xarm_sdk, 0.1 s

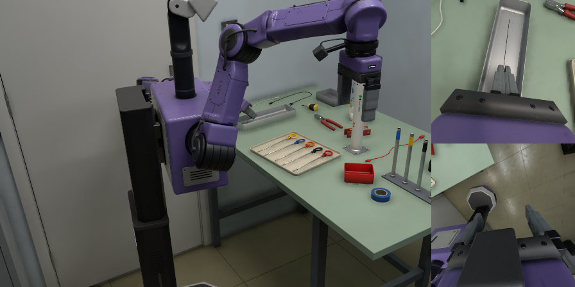R 357 -449 477, 0 0 -100, 0 -100 0, 94. L 448 553 45, 65 18 -74, 27 -96 0, 2. Base. Camera -170 -1299 882, 20 87 -45, 96 -26 -6
right.set_servo_cartesian([356.9, -449.1, 477.3, 180.0, 0.0, 0.0])
right.set_gripper_position(850)
left.set_servo_cartesian([448.2, 553.1, 45.0, 179.9, -42.5, 15.6])
left.set_gripper_position(22)
base.move(0.0, 0.0, 0.0)

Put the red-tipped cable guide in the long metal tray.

right.set_servo_cartesian([357.0, -449.3, 477.2, 180.0, 0.0, 0.0])
left.set_servo_cartesian([447.6, 553.1, 40.3, 179.9, -42.5, 15.6])
left.set_gripper_position(0)
